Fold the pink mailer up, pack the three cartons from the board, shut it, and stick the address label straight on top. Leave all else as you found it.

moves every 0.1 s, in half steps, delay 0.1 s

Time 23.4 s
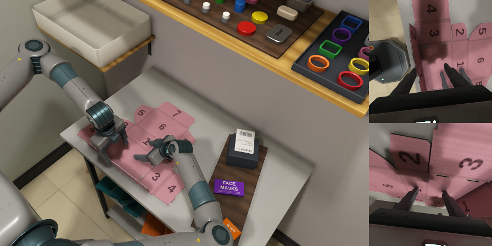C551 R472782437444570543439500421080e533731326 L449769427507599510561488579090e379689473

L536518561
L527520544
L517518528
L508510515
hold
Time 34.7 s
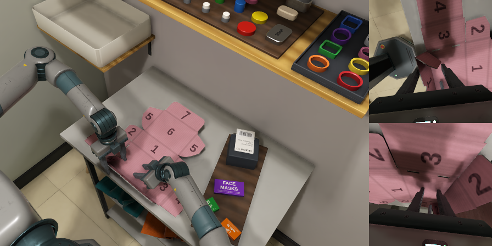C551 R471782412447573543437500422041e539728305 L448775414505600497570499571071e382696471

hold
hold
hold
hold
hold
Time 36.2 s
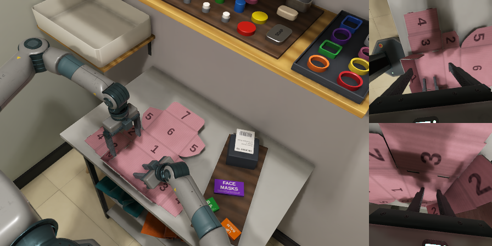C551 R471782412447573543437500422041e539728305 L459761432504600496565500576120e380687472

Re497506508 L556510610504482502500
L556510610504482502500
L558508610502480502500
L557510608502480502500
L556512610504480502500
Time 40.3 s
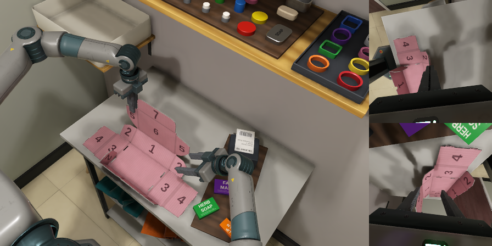C551 R516755408440567543438494422070e545713295 L463743459499600499564501577002e379676472

R443568551
R431572548
R429572547
R434568544
R451548532
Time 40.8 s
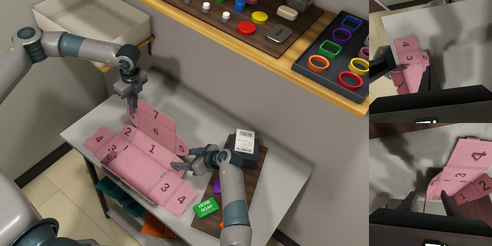C551 R508768420439567543438494422070e542720306 L463743459499600499564501577002e379676472

hold
hold
R496498499502500500460
R498498498502500500460
R498498500500500500460 L498500500
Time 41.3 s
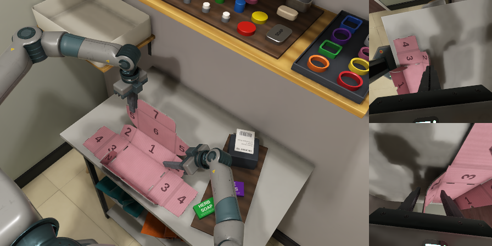C551 R502775424439567543438494422052e540724310 L463743459499600499564501577002e379676472

R498498500500500500470
hold
hold
R503508510505502495500 L503508510
R500500530 L498500530
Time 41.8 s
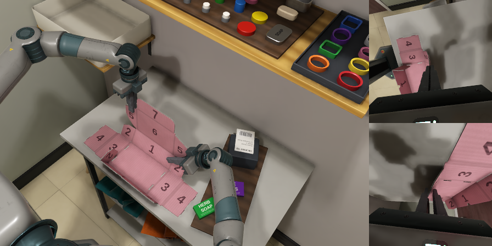C551 R501773423437566541439491421015e540724311 L463742459499600498564503577002e380676472

R497492554 L495492554
R492484574 L490484575
R488482575 L490484579
R491492553 L492492560
R493500525 L496500532506500497528
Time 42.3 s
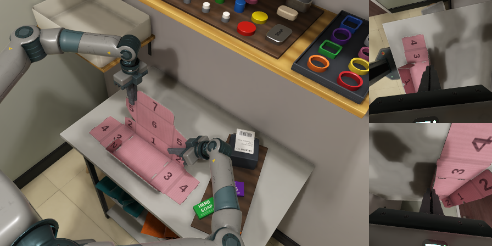C551 R501771434438566542438491422003e538723320 L462740468498600497564503577002e378675472

R496504503 L499502508506500497500
R499506496
R498504498 L498498498
hold
hold
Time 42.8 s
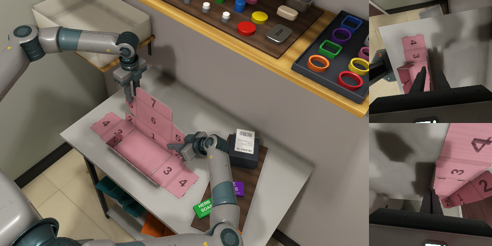C551 R500771437439566544437494422002e538723322 L462740472500600500564500577030e376675473

hold
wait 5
L498498498
hold
hold
R498506498 L467502524499500490500
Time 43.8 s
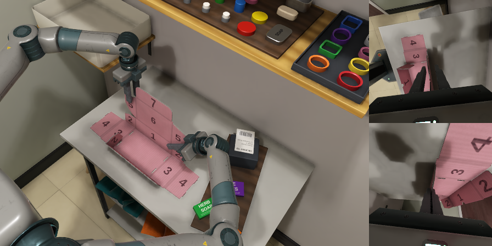C551 R500771437439566544438494422002e538723322 L461740472500600500564500577030e376675473

L437508550500500482478
L423530567501498476500
L436552560501498474500
L468582542502500472500e412558511
L497602526502500472500
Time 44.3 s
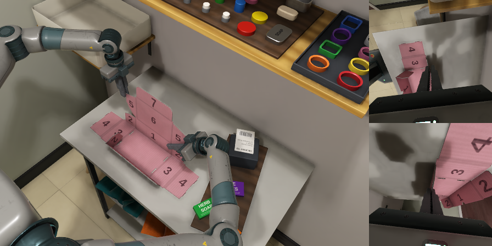C551 R500771437439566544437494422002e538724322 L451744482512599501563492577006e358680477

L519614510502500472500
L530616504501500474500
L539614497502500472500
L539604491506498472500
L505572474514496472500
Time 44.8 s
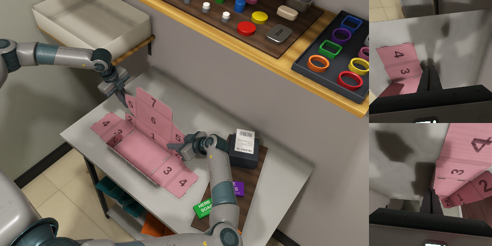C551 R500771437439566544437494422002e538723322 L454768485532595501560479577006e348696477

L466534451524496471500
L445504424530494472500
L454494401530494472500
L488492392521496479500e477538489
L522494396512498487500
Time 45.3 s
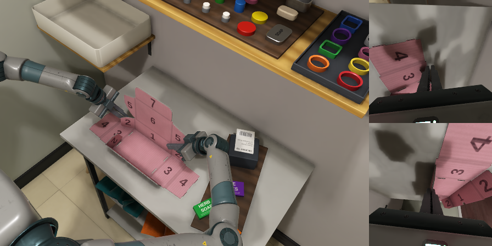C551 R500771437439566544438495422002e538724322 L449777474550585517551455573006e333706474

L547496415
L559498437
L568498458498502502500
L572498475495502505500
L569500493491502509500
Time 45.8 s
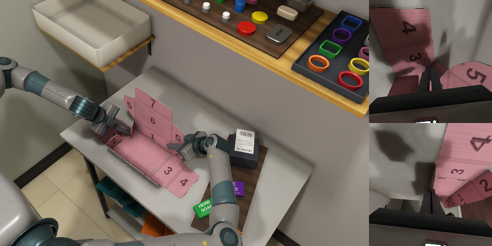C551 R500771437439566543438494422002e538724323 L458777458554581522548449571006e343713474

L558500505486502512500e572476503
L537500509482504516500
L514496500480504516500
L487490464484504516500
L465478431490502517500
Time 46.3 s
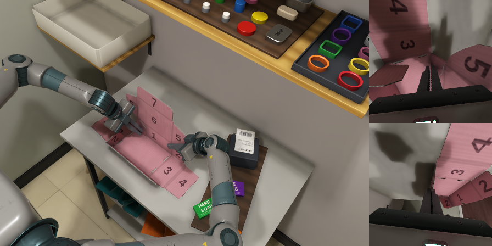C551 R501771437440566544437494423002e538724322 L468777457546588512554461575006e357708474

L453448423494500517500
L453418440496500518500
L442408468498500518500
L423418488498500518500e472434511
R499496496 L398448507496500518500e438446510
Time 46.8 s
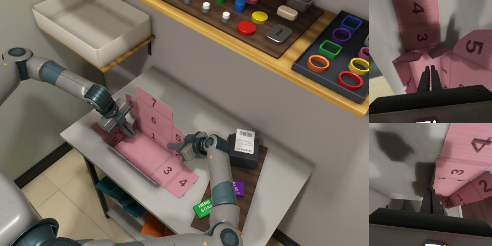C551 R501771437439566544437495422002e538724322 L460766445535593507558472577006e359700476

R497486496 L381474517496500518540
R496474498 L372496526496500518540
R498466500 L375504534496500518540
R498474498 L383518547496500518540
L391530561495500520540
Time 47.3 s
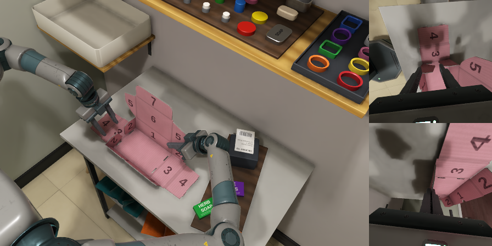C551 R500768437439566544438494422002e538722322 L437759449523597505561482577060e342692477

L400538572495500520540
L404540574498500518500e431502487
L408548573498500518500e437502488
L415558566498500518500
L444582543498500518500
